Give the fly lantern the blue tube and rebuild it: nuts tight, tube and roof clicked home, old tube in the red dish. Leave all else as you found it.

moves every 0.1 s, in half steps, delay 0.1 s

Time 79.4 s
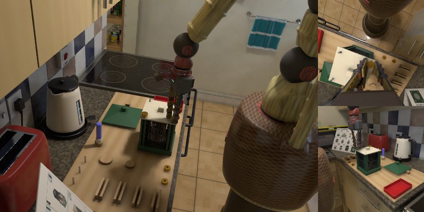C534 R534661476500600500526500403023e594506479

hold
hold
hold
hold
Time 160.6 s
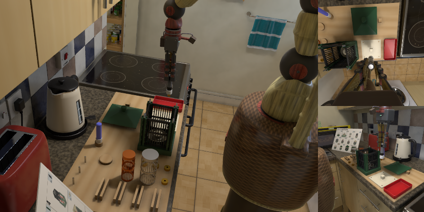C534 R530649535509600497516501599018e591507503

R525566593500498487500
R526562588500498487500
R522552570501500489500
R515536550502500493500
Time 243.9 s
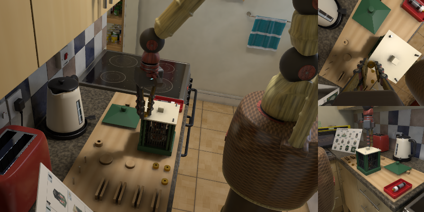C534 R506661481500600501593499537022e577513481

R504496499498608501500
R504496499498608501500
R502496499498610501500
R502496499498610501500
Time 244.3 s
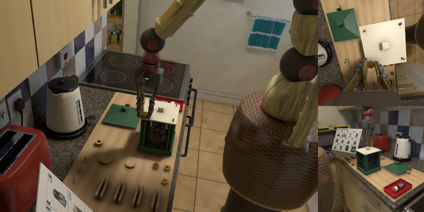C534 R507661481500600501593500463022e577513481

R501496502498610501500
R504496502498610501500
R507496502498604501500
R507496502498568501500
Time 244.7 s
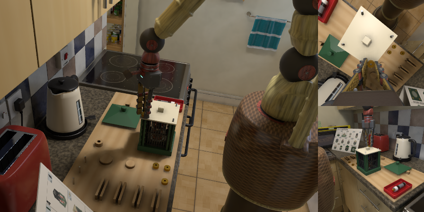C534 R506661481500600500541500409022e577513481

R506498501500530500500
hold
hold
R501496502500502500514
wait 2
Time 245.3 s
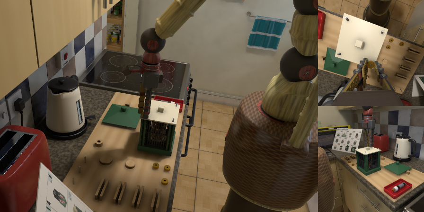C534 R506661481500600500521500402022e577513481

hold
hold
hold
hold
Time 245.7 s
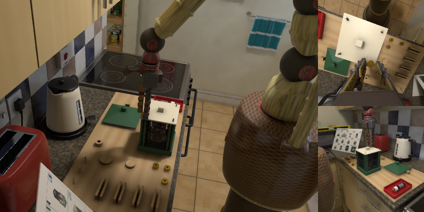C534 R506661481500600500521500402036e577513481

hold
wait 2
R503484500500484500504
R504466499500464500500
R507450489500438500500
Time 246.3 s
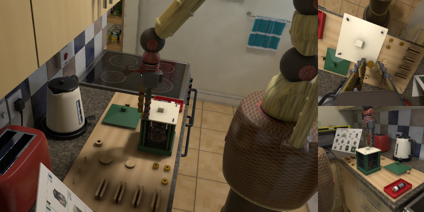C534 R506660481500600500524500403036e577513481

R511446475500416500500
R516460448500402500500
R521480425500396500500
R526504419500394500500
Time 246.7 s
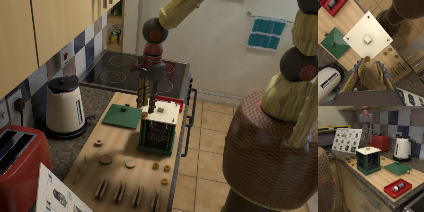C534 R508651475499600500572500430040e584508479

R527518429500394500500
R526536447500394500500
R526552466500392500500
R526572481499392498500
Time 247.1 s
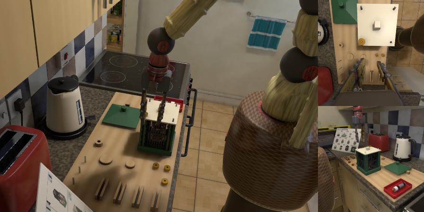C534 R513655460500600501600500500040e584509472

R526584491499394498500
R525588495500394500500
R526588497500396503500
R525586495500402503500
